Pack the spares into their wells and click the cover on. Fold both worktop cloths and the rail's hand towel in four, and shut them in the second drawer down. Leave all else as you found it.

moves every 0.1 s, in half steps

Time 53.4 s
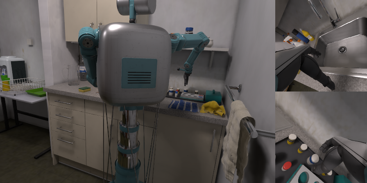C515 R612578642500600500534500594062t515509624i521585626m504586625e606484562 L470571595500600500527500404096t515512623i521394624m504394625e427556529

R526502524500506500500
R514502512500504500500
R505500505
hold
hold
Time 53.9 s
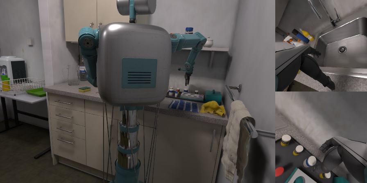C515 R615579644500600500536500593062t515509624i521585626m504586625e602484566 L470571595500600500527500404096t515512623i521394624m504394625e427556529

hold
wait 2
R500500498
hold
hold
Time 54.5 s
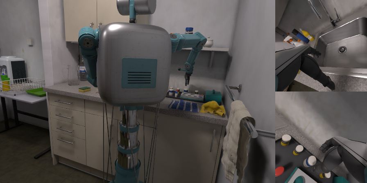C515 R615579644500600500536500593062t515509624i521585626m504586625e602484566 L470571595500600500527500404096t515512623i521394624m504394625e427556529

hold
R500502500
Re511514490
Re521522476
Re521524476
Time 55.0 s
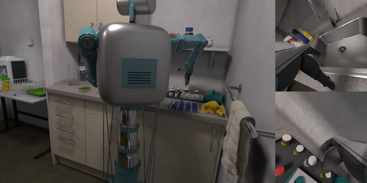C515 R614579644500600500536500593062t515509624i521585626m504586625e605487564 L470571595500600500527500404096t515512623i521394624m504394625e427556529

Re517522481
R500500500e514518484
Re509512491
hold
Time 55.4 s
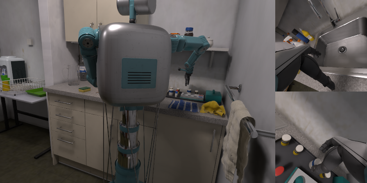C515 R615579644500600500536500593062t515509624i521585626m504586625e607490561 L470571595500600500527500404096t515512623i521394624m504394625e427556529

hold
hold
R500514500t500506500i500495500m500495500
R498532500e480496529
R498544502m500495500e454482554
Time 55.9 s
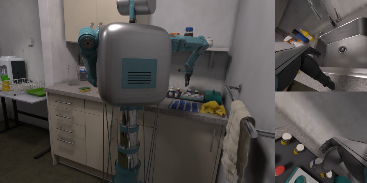C515 R614582644500600500536500593054t515513624i521582626m504582625e605490563 L470571595500600500527500404096t515512623i521394624m504394625e427556529

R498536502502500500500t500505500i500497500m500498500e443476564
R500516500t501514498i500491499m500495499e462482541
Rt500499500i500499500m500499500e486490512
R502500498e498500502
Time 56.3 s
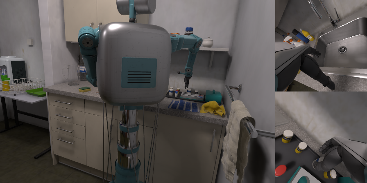C515 R614587644500600501536499593040t516521624i521575625m504578625e598487572 L470571595500600500527500404096t515512623i521394624m504394625e427556529

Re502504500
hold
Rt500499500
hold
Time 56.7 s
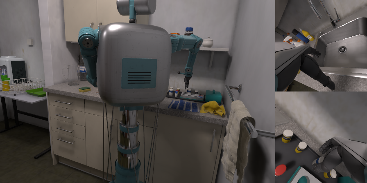C515 R614587644500600500536500593049t515514624i521579626m504579625e598487572 L470571595500600500527500404096t515512623i521394624m504394625e427556529

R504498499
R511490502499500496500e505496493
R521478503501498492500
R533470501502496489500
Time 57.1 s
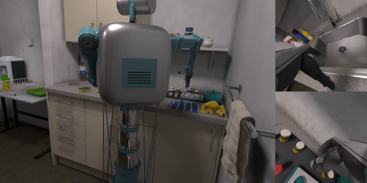C515 R617585644503600501536498593050t515514624i521579626m504579625e599486570 L470571595500600500527500404096t515512623i521394624m504394625e427556529

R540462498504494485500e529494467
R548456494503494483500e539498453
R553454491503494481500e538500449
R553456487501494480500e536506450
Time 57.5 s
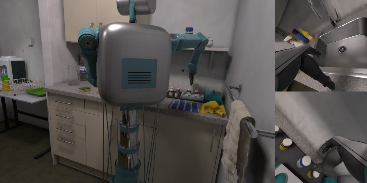C515 R627576643514599503531492595050t515514624i521579626m504579625e606485562 L470571595500600500527500404096t515512623i521394624m504394625e427556529

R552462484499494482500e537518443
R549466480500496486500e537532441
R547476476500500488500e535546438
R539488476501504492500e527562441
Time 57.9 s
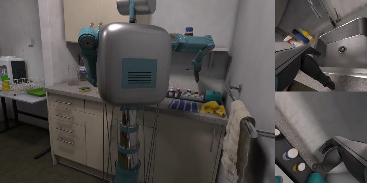C515 R638568639525597504528489595050t515514624i521579626m504579625e613491549 L470571595500600500527500404096t515512623i521394624m504394625e427556529

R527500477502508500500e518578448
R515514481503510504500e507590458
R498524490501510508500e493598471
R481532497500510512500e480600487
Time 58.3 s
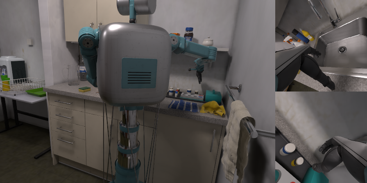C515 R641570635523597503534489593050t515514624i521579626m504579625e615510540 L470571595500600500527500404096t515512623i521394624m504394625e427556529

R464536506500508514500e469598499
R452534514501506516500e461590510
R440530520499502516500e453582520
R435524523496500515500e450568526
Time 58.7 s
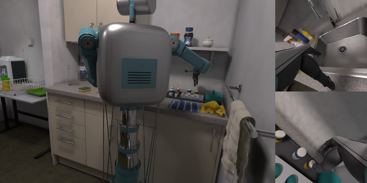C515 R631578637512599502539494592050t515514624i521579626m504579625e607529542 L470571595500600500527500404096t515512623i521394624m504394625e427556529

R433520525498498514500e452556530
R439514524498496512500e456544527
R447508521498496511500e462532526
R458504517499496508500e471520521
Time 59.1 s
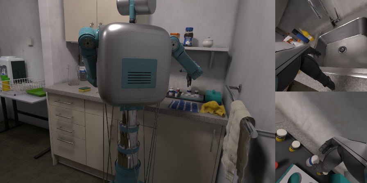C515 R618581642502600500538499593050t515514624i521579626m504579625e598539548 L470571595500600500527500404096t515512623i521394624m504394625e427556529

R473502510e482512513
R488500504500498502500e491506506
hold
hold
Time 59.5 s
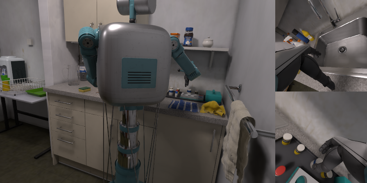C515 R614581644500600500536500593050t515514624i521579626m504579625e595541550 L470571595500600500527500404096t515512623i521394624m504394625e427556529

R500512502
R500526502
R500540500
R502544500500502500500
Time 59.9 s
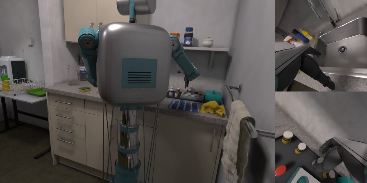C515 R614586644500600500536500593050t515514624i521579626m504579625e594542550 L470571595500600500527500404096t515512623i521394624m504394625e427556529

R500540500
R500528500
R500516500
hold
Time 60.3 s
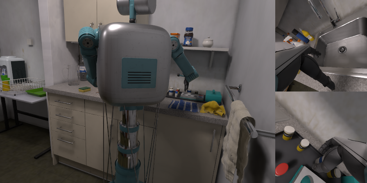C515 R614592644500600500537500593050t515514624i521579626m504579625e592543550 L470571595500600500527500404096t515512623i521394624m504394625e427556529

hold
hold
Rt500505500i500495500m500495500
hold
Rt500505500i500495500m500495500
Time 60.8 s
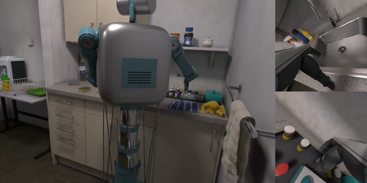C515 R614592644500600500537500593043t515517624i521575626m504575625e592543550 L470571595500600500527500404096t515512623i521394624m504394625e427556529

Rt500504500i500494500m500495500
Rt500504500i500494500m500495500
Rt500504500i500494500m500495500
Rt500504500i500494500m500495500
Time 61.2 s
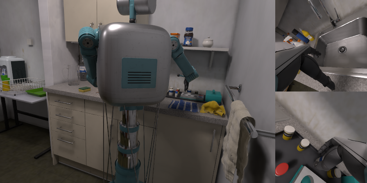C515 R614592644500600500537500593030t515523624i521567626m504569625e592543550 L470571595500600500527500404096t515512623i521394624m504394625e427556529

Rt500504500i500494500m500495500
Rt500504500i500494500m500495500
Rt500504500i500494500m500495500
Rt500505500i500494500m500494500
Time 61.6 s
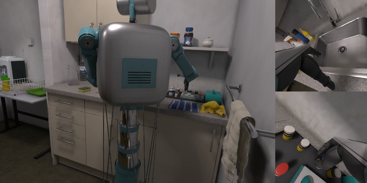C515 R614592644500600500537500593019t516527624i521560626m504563626e592543550 L470571595500600500527500404096t515512623i521394624m504394625e427556529

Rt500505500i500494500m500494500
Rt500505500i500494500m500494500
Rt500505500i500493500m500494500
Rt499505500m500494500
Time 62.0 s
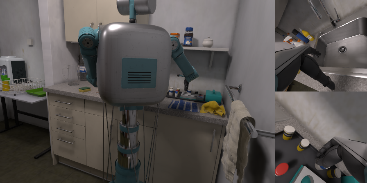C515 R614592644500600500537500593005t516533624i521553626m504555626e592543550 L470571595500600500527500404096t515512623i521394624m504394625e427556529

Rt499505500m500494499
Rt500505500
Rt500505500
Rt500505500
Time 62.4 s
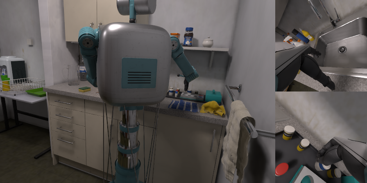C515 R614592644500600500537500593000t515539625i521551626m504550625e592543550 L470571595500600500527500404096t515512623i521394624m504394625e427556529

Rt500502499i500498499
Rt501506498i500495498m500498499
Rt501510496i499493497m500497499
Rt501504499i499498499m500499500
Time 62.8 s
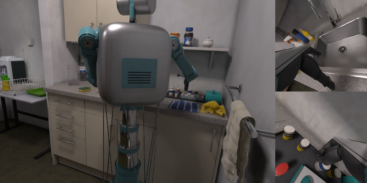C515 R614592644500600500537500593000t515541624i521550625m504549625e592543550 L470571595500600500527500404096t515512623i521394624m504394625e427556529

hold
Rt501503499
Rt501501500i501500500m500502501
Rt500490501i501511502m500514502
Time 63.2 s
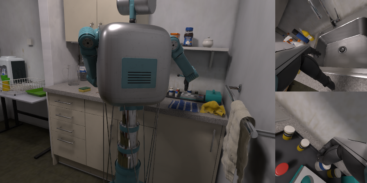C515 R614592644500600500537500593000t515540624i521552626m504551625e592543550 L470571595500600500527500404096t515512623i521394624m504394625e427556529

Rt500478501i501523501m500521501
Rt500476500i500525500m500522500
Rt500483499i499518498m500518499
hold
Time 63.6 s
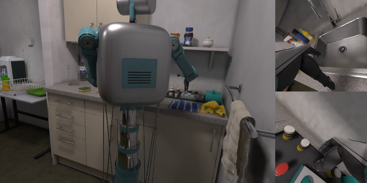C515 R614592644500600500537500593043t515518625i521576626m504575626e592543550 L470571595500600500527500404096t515512623i521394624m504394625e427556529

hold
Ri500501500
hold
hold
R504500497
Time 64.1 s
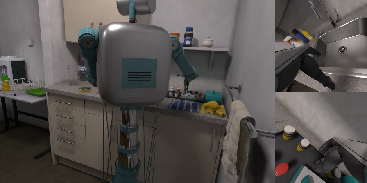C515 R614592644500600500537500593050t515514624i521579625m504580625e592543550 L470571595500600500527500404096t515512623i521394624m504394625e427556529

R513500494
R523500490
R526500488
R526498488500498500500
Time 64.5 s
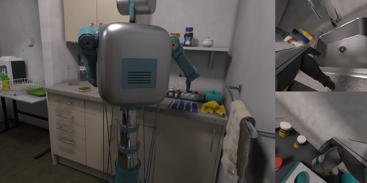C515 R619592642500600500537500593050t515514624i521579625m504580625e593543549 L470571595500600500527500404096t515512623i521394624m504394625e427556529

R524500488
R517500493
R508500497
hold
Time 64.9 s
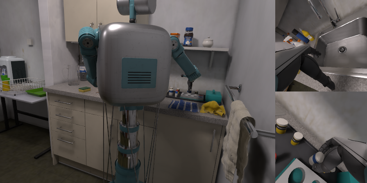C515 R622592640500600500536500593050t515514624i521579625m504580625e595542548 L470571595500600500527500404096t515512623i521394624m504394625e427556529

hold
Rt500503500i500497500m500497500
Rt500505500i500495500m500495500
Rt500505500i500495500m500495500
Rt500504500i500495500m500495500
Rt500504500i500495500m500495500
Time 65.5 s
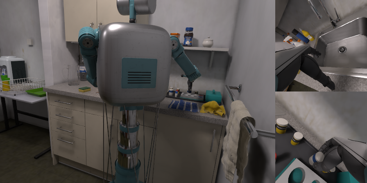C515 R622592640500600500536500593039t515519624i521574625m504574625e595542548 L470571595500600500527500404096t515512623i521394624m504394625e427556529

Ri500495500m500495500
Rt500504500i500495500m500494500
Rt500499500i500495500m500499500
Rt500502500i500499500m500499500
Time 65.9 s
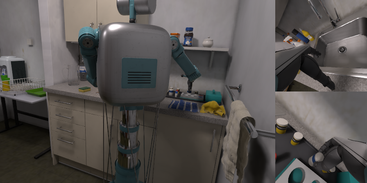C515 R622592640500600500536500593033t515521624i521569626m504569626e595542548 L470571595500600500527500404096t515512623i521394624m504394625e427556529

Rt501507499i500498499m500498499
Rt501510499i500497499m500497499
Rt501507499
Rt500508499i500495499m500496499
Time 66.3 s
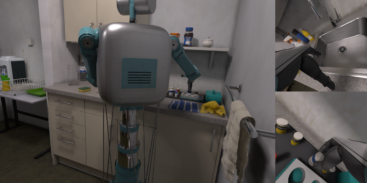C515 R622592640500600500536500593032t515522624i521569625m504570626e595542548 L470571595500600500527500404096t515512623i521394624m504394625e427556529

hold
hold
R500488500
R500474498
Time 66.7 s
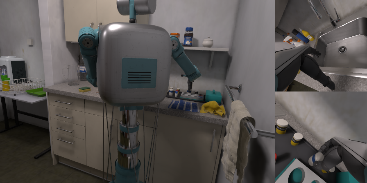C515 R622591640500600500536500593032t515522625i521569625m504569626e595541548 L470571595500600500527500404096t515512623i521394624m504394625e427556529

R503458491
R503452479498502502500
R505466457t500509498
R508486436500500500500t500510498i500494499m500496499
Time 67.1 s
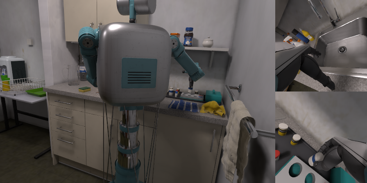C515 R622583636499600500537501593032t515522625i521569625m504569626e599540543 L470571595500600500527500404096t515512623i521394624m504394625e427556529

R509498430t500511498m500495499
R508502438
R505508457
R504512475
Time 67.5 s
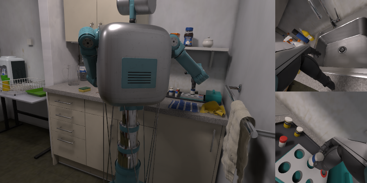C515 R624584622500600500537500593031t515522624i522568625m504569626e601543530 L470571595500600500527500404096t515512623i521394624m504394625e427556529

R500510490
hold
hold
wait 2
R502502500
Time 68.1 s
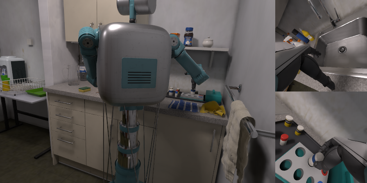C515 R624585621500600500537500593031t515522624i522568625m504569626e601543528 L470571595500600500527500404096t515512623i521394624m504394625e427556529

R502506500
R500510500
R500512502
R500512502
